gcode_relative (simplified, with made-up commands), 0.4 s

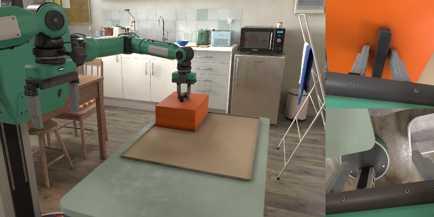R 431 -254 291, 0 0 -100, 0 -100 0, 110. L 473 558 124, 1 0 -100, 100 2 1, 36. Base. Camera 895 -741 510, -36 88 -31, 93 38 0

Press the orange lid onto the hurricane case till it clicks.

T2 G91 G1 X-2.1 Y-0.8 Z57.1 A0.0 B0.0 C0.0 S82.4
